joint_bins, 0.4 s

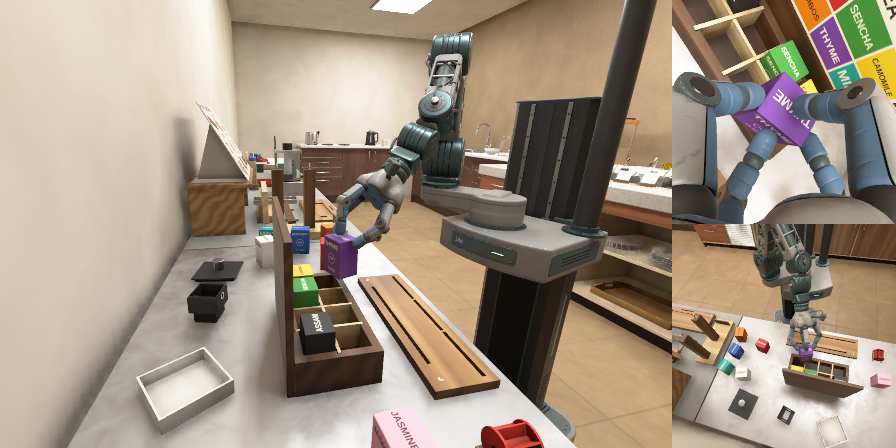R joints 74 -108 8 135 21 -4 115, 527 -15 167, 70 5 -71, 7 -100 0, 50, tips 0 -36 157, 23 0 153, 0 34 157, -23 0 153. Torso joints 573. Camera 870 507 376, -49 -82 -28, -86 51 2

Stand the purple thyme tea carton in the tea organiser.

94 120 169 87 182 169 195 57 128 128 128 128 128 128 128 129 128 128 128 128 128
